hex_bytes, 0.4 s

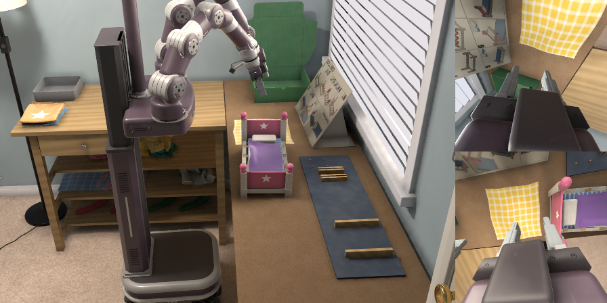R 130 873 2020, 33 94 1, 8 -2 -100, 50. L 133 874 2192, 30 95 13, -95 30 3, 50. Base. Camera 1876, -1 50 86, 100 2 0

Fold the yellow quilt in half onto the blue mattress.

7FD7F682F81A7E98A077E7F980F8357E58227D977E800800800
